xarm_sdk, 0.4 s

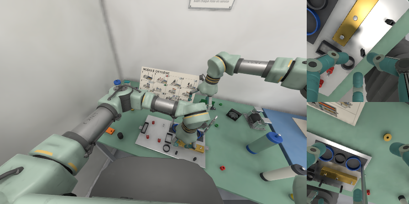R 542 -247 1059, 0 0 -100, -37 -93 0, 111, tips 0 -64 147, 55 31 147, -55 32 147. L 330 -122 980, -1 -1 -100, -62 -79 1, 34, tips 0 25 146, 22 -13 146, -22 -12 146. Base. Camera 112 11 1493, 69 4 -72, 5 -100 0
right.set_servo_cartesian([541.8, -246.6, 1059.4, 179.9, 0.0, -21.8])
right.set_gripper_position(665)
right.move_thumb(0.0, -63.6, 146.8)
right.move_index(55.1, 31.4, 146.9)
right.move_middle(-55.3, 31.6, 146.9)
left.set_servo_cartesian([329.8, -122.1, 980.3, 179.3, -0.1, -38.1])
left.set_gripper_position(202)
left.move_thumb(0.0, 24.6, 146.2)
left.move_index(21.7, -12.7, 146.2)
left.move_middle(-21.6, -12.3, 146.1)
base.move(0.0, 0.0, 0.0)

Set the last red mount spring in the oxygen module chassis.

right.set_servo_cartesian([538.7, -251.7, 1059.9, 180.1, 0.0, -21.8])
right.set_gripper_position(667)
right.move_thumb(0.0, -63.2, 146.7)
right.move_index(55.0, 31.5, 146.8)
right.move_middle(-55.7, 31.6, 146.9)
left.set_servo_cartesian([327.2, -126.8, 980.8, 179.5, 0.0, -38.2])
left.set_gripper_position(200)
left.move_thumb(0.0, 24.7, 146.2)
left.move_index(21.8, -12.8, 146.2)
left.move_middle(-21.7, -12.2, 146.0)
base.move(-33.6, -78.8, 4.7)
